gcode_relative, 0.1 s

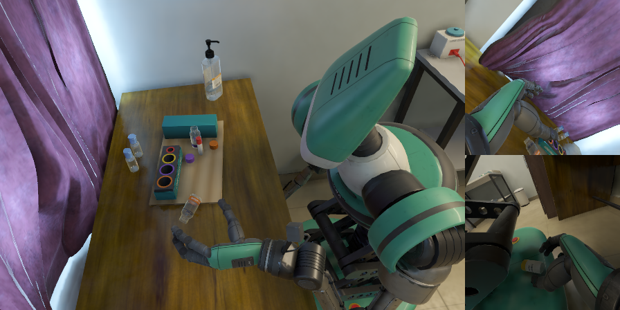R 204 -75 313, -73 40 -56, 48 88 0, 52, tips 15 13 124, 23 80 125, 6 80 125, -10 40 66, -21 39 60. L 544 65 972, 34 -94 -1, -94 -34 1, 91, tips 15 6 124, 21 -100 125, 4 -100 125, -12 -101 122, -28 -100 105. Base. Camera 548 428 1508, -15 -68 -72, -96 27 -6

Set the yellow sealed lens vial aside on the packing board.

T1 G91 G1 X-4.8 Y3.3 Z-6.0 A0.0 B0.0 C0.0 S52.3
T2 G91 G1 X0.0 Y0.0 Z0.0 A0.0 B0.0 C0.0 S92.0
